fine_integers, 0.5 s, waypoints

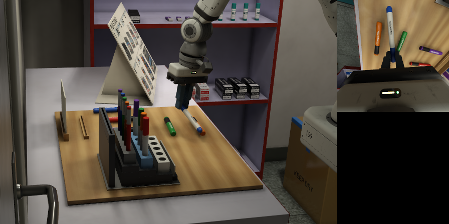R 420 -333 88, 12 -6 -99, 95 30 9, 13. Base. Camera 865 1089 630, -26 -90 -36, -97 26 4
42027,-33269,8796,17827,24286,352,1251,0,0,0

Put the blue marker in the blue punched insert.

44783,-25452,14591,10898,24070,-1038,0,-16,0,0
